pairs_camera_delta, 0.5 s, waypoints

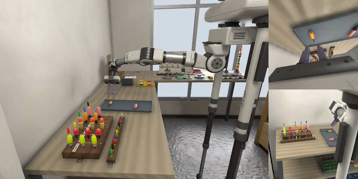R -169 21 1106, -6 95 -30, 99 2 -13, 26. Base. Camera 457, -2 -95 -32

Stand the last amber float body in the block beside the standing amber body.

position x=+1 y=+35 z=+10 rotation rx=-0.6 ry=+0.8 rz=+0.2 | base forward=+0 left=+0 turn_left=+0.0
